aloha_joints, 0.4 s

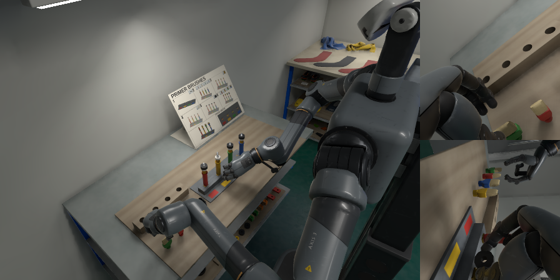R joints 43 42 -91 110 -30 -40 39, 467 71 72, 74 3 -67, 10 98 16, 11, tips 17 27 123, 25 63 125, 6 45 63, -13 42 56. L joints -17 63 -1 117 50 -50 18, 488 424 94, 1 -1 -100, -100 10 -1, 34, tips 17 -22 123, 26 -72 125, 6 -72 124, -13 -41 66. Torso joints 751. Camera 37 711 875, 48 -61 -63, -81 -58 -6
[-0.293, 1.106, -0.011, 2.034, 0.865, -0.870, 0.306, 0.35, 0.017, -0.022, 0.123, 0.026, -0.072, 0.125, 0.006, -0.072, 0.124, -0.013, -0.041, 0.066, 0.756, 0.736, -1.589, 1.927, -0.532, -0.705, 0.681, 0.11, 0.017, 0.027, 0.123, 0.025, 0.063, 0.125, 0.006, 0.045, 0.063, -0.013, 0.042, 0.056, 0.751]

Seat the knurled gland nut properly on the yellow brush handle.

[-0.294, 1.106, -0.010, 2.035, 0.866, -0.870, 0.306, 0.35, 0.017, -0.022, 0.123, 0.026, -0.072, 0.124, 0.006, -0.072, 0.125, -0.013, -0.041, 0.066, 0.633, 0.766, -1.493, 1.938, -0.575, -0.609, 0.840, 0.00, 0.021, 0.040, 0.120, 0.024, 0.048, 0.120, 0.006, 0.045, 0.064, -0.013, 0.043, 0.056, 0.751]
